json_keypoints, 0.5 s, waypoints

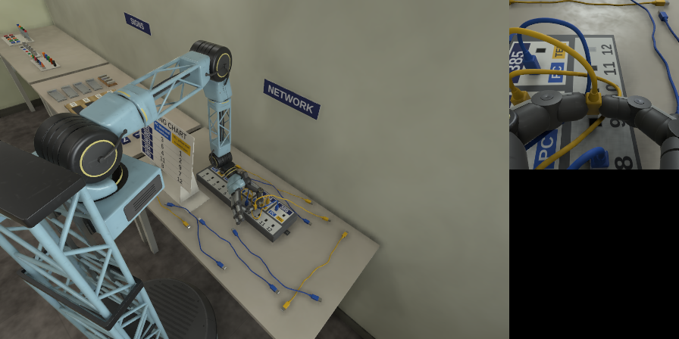R 497 -291 71, -35 -82 -45, -92 40 -1, 8, tips 0 -17 157, 30 95 176, 0 14 159, -30 95 177. Base. Camera -250 -558 1050, 68 26 -69, 41 -91 6
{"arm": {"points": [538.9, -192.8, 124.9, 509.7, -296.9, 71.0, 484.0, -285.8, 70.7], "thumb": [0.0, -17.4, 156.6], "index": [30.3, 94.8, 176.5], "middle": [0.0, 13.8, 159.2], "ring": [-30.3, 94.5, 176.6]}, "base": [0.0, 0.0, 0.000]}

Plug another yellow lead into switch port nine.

{"arm": {"points": [537.6, -184.0, 124.0, 504.7, -286.7, 70.2, 486.3, -278.7, 70.0], "thumb": [0.0, -3.1, 148.5], "middle": [0.0, -10.3, 143.8], "ring": [-30.3, 94.4, 176.6]}}
